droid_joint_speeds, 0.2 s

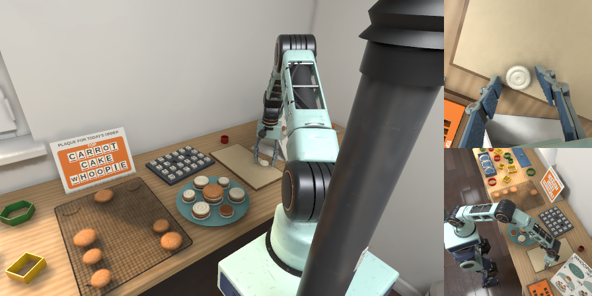R joints 37 55 -3 78 4 46 9, 492 -376 31, 1 -1 -100, 77 64 0, 61. Torso joints 425. Base. Camera -157 360 647, 69 -53 -50, -59 -80 3

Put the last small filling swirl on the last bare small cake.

[0.00, 0.00, 0.00, 0.00, 0.00, 0.00, 0.02, 0.72, 0.000, 0.000, 0.000, 0.00]
